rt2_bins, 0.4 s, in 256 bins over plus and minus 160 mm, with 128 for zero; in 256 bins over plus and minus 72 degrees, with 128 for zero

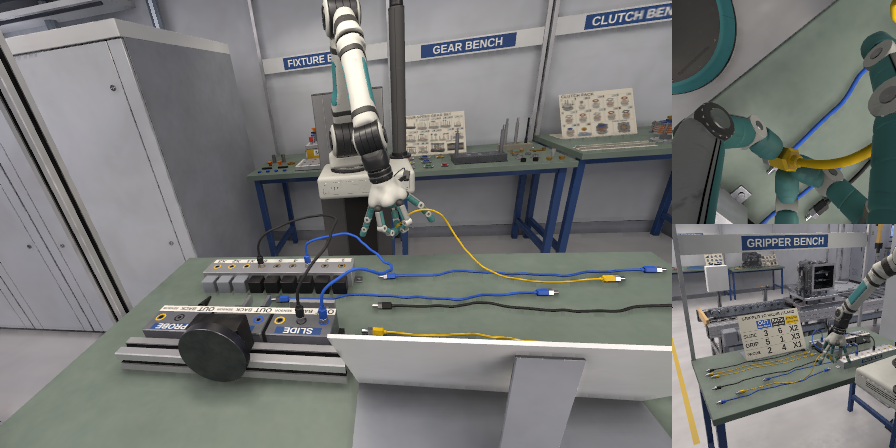R 410 140 107, 1 24 -97, 100 -6 0, 11, tips 0 -16 133, 89 -29 146, 7 10 132, -5 11 132, -100 -33 140. Base. Camera 1152 87 473, -90 -14 -41, -10 99 -11

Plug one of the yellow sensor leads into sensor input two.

0 118 110 130 128 128 128 255 128 128 128 128 128 128 128 128 128 128 128 128 128 128 128 128 128 128
